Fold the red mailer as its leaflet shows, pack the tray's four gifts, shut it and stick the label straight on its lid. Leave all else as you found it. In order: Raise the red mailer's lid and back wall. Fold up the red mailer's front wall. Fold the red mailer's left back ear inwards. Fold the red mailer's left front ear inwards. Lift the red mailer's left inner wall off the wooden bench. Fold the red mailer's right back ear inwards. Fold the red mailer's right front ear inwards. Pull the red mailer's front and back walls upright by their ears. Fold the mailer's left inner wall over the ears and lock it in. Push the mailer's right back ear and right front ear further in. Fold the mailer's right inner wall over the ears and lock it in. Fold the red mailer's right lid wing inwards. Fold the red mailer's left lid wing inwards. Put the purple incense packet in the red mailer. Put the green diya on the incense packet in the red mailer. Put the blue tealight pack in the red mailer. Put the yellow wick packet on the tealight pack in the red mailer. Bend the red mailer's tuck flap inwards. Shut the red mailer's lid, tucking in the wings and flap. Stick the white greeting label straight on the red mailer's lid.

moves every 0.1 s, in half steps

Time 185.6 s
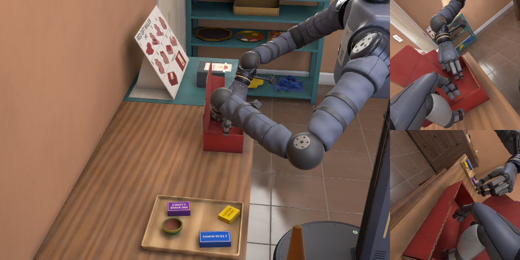C531 R533730655463593501487496401070t515504625i524589625m506589626r490540566l478539560e604680738 L527713612500598520493520402027t515474624i524433625m506433625r490459566l479461560e571675520

R491556498 L494502467534490499500
R496536499 L492504468534490499500
R499524502 L492504468536490500500e548514475
R502522501 L492504468536490500500
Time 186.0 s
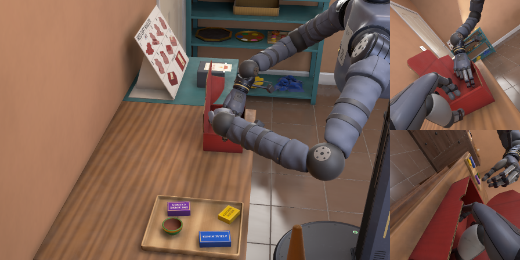C531 R532736654462592501487496401070t514503624i524589625m506589626r490540566l478539560e604683735 L525713605497589545500545411027t515474624i524433625m506433625r490459566l479461560e582678513

R500526503 L492504475526492500500
hold
hold
Rt503503500i501502501
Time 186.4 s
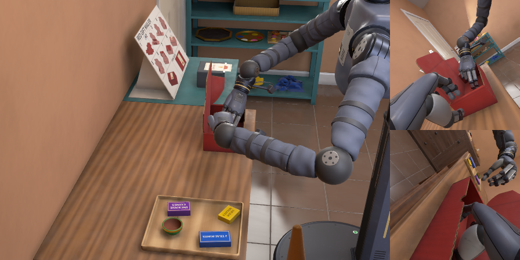C531 R532736654462592501486496401071t513503624i523588625m506589626r490540566l478539560e604683735 L525713604496585552502552415027t515474624i524433625m506433625r490459566l479461560e587680512

hold
Ri502502501 L497502500
Rt504503501 L494502501506498499500
R497524503503500497500t504504501 L490502500521494499500
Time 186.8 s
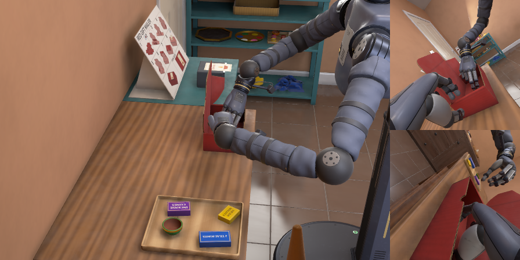C531 R532736654462592500487495401071t513503624i523588626m506589626r490540566l478539560e604683735 L524713604495583555503555417027t515474624i524433625m506433625r490459566l479461560e587681512

Ri502503500 L478502495534490499500
Rt505504501 L449504480530490498500
Ri503503500 L423504469517494498500
Rt505504501 L409502476508498499500
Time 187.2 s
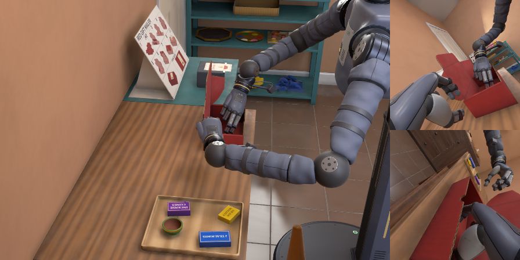C531 R532736654462592501487495401070t514503624i523588626m506589626r490540566l478539560e604683735 L513713600492572569508570429027t515474624i524433625m506433625r490459566l479461560e588687518

R499526504i503503500 L413504497506498499500e438498545
R499526504t505505501 L441502532
Ri502504500 L473502556
Rt505505500 L501502540
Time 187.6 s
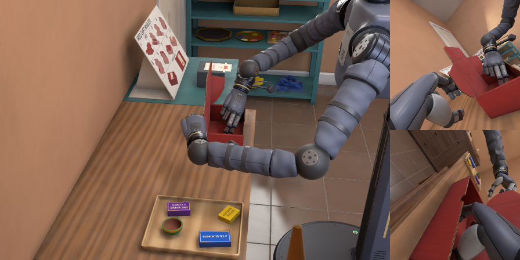C531 R532735654462592501486496401070t514504625i524589626m506589626r490540566l478539560e604683735 L503713607492570571508571430027t515474624i524433625m506433625r490459566l479461560e577688528

Rt502504500i500499500m500498499 L520502513
Rt501507500i500496500m500496499r500501498l501500498 L530504498
Rt501511500i500494500m500495499r500500497 L535504498
Rt502510500i500496500m500498500l501500497 L536504506
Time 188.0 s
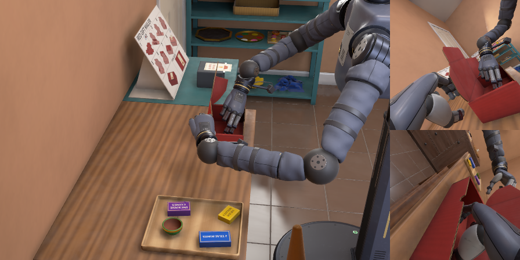C531 R532736654462592501487495401066t512505624i523588625m506585625r490540564l479539558e604683735 L510713607492571570509571430026t515474624i524433625m506433625r490459566l479461560e582689524

Rt502507500i501498500m500501500r500500497 L536502516i500500501
Rt503504501r500500497l500500497 L535502523i500499501
Rt503501501i501499501m500502501 L530502529
Ri501500501m500502501r499501499l500501499 L522502536i501497501e506502499
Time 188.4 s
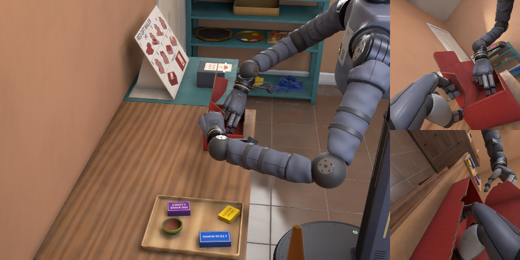C531 R532736654462592500487495401064t512507624i523587625m506587625r491540561l479539555e604683735 L518713612492570570509571430025t515474624i523435625m506433625r490459566l479461560e587691522

Rt503499500r499501500l500501501 L514502540i501496500
Ri501501500r500501501 L506502541
Rr500500502l500500502 L501504537
L498504524i500501500
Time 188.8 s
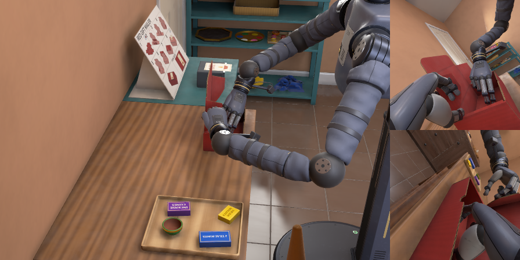C531 R532736654462592500487495401065t511507624i523587625m506588626r490541562l478540557e604683735 L520713619492570571509571430026t515474624i524431625m506435624r490459566l479461560e587692524

Rt504499501m500501500r500500502 L496502505m501496501
L495502478m501496502
Rl501499501 L494502454m501495502
L488502442
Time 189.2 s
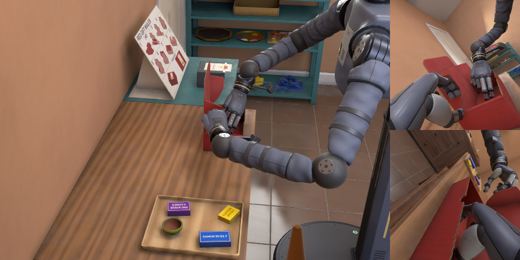C531 R532736654462592501487495401065t511508624i523587625m506588626r490541564l479539558e604683735 L519713613492570571509571430027t515474624i524433625m507431626r490459566l479461560e588691522

Ri501501500r500500501 L488504442
L509506451m499501499e521484468
L529504464m499502499
L521502481
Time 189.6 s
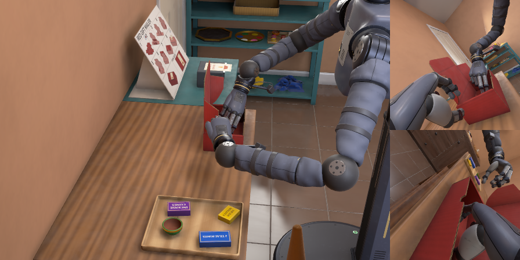C531 R532736654462592501487495401065t511508624i523588625m506589626r490541565l479539558e604683735 L523713603492570571509571430027t515474624i524433625m506432625r490459566l479461560e593688516

Rt504498500
hold
hold
Ri501501501
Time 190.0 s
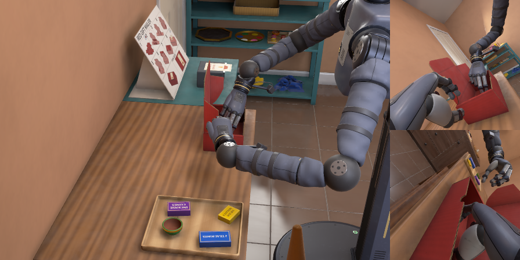C531 R532736654462592501487495401065t511508624i523588625m506589626r490541565l479539558e604683735 L523713603492570571509571430026t515474624i524433625m506432625r490459566l479461560e594688515

hold
L494504501
L493504502
hold
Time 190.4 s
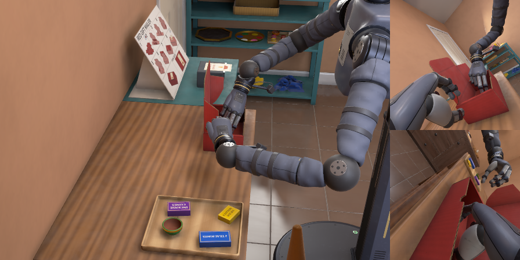C531 R532736654462592500487495401065t511507624i522587625m506589626r490541565l479539558e604683735 L522713603492570571509571430026t515474624i524433625m506432625r490459566l479461560e593688515

hold
R499518507 L492504494497500500500t500501500i500499500m500499500
R503480505t504497500i501502500 L473504460486502499500t500509500i500490500m500491500
R510438503t504495500i501503500m500502499r500500501l500500501 L456504424473502496500t500514500i500485500m500486500
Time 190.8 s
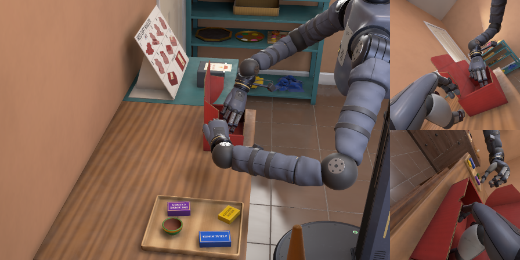C531 R533732654463593501487496401068t515506624i523589625m506589626r490541565l479539558e604683736 L518714597493576565508565425037t515479625i524427626m506427625r490459566l479461560e592686514

R522406502t501495500i501503500m500503500 L452502407467502496500i500488500
R539408506500502500500i500503500m500503500r500500501l500500501 L453502406466502498500
R540428517493508497500m500502500 L452502407464502497500e459450487
R533450529484514495500 L450502409465502495500e457452493
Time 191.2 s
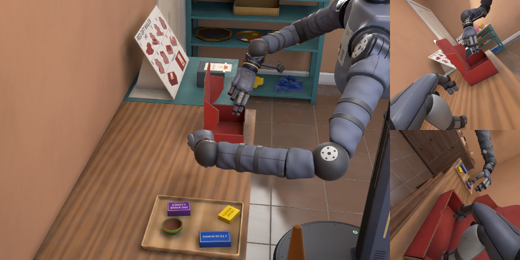C531 R540714657464593499483492402075t515502624i523592625m506592625r490540566l479539559e607676743 L508715575496590543509544410054t515488624i524419625m506418625r490459566l479461560e584675510

R524468540475522490500 L448504409467502496500
R516478547469530488500 L450504409466504498500
R514484550468532489500 L450504409464504497500
R512484548468530489500 L450504409464502497500
